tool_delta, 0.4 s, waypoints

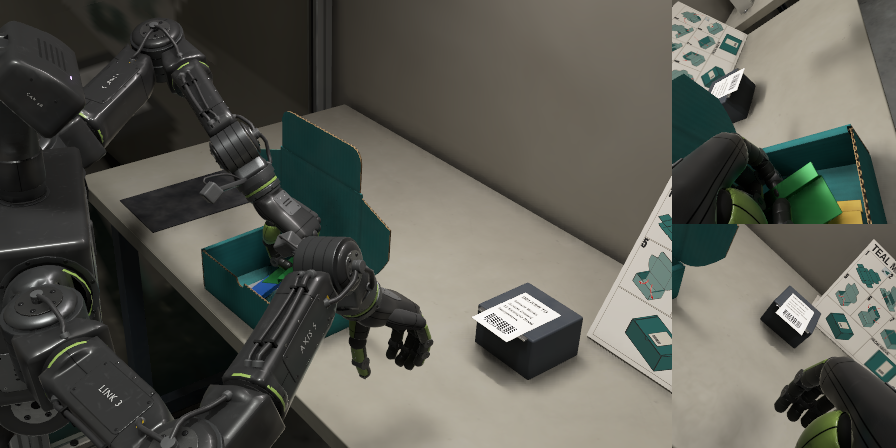R 63 807 1029, -1 100 0, 77 1 64, 37, tips 15 21 124, 21 73 125, 4 73 125, -13 73 122, -27 75 109. L -64 872 1332, 1 100 0, -89 0 45, 0, tips 18 -42 104, 19 -55 107, 7 -45 63, -10 -43 56, -22 -41 51. Base. Camera 960, 0 50 86, 100 -1 0

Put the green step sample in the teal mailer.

R500500500500500500499t500499500i500500500m501500500r500500500l500500500 L501500544500500500500t502494498i502508495m500500500r500500500l501501501
